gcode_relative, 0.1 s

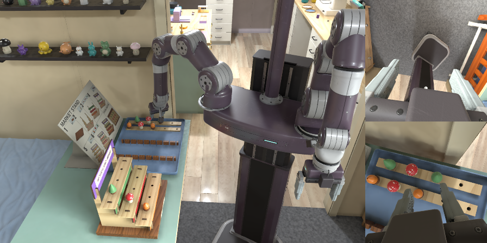R -103 -610 107, -35 -44 -83, -78 63 -1, 50. L 267 251 313, 0 0 -100, 43 -90 0, 94. Base. Camera 999 246 1054, -69 -43 -59, -51 86 -4

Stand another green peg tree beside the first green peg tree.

T1 G91 G1 X-14.8 Y-4.8 Z-5.4 A-0.2 B0.1 C-2.4 S49.8
T2 G91 G1 X-0.4 Y-0.1 Z0.1
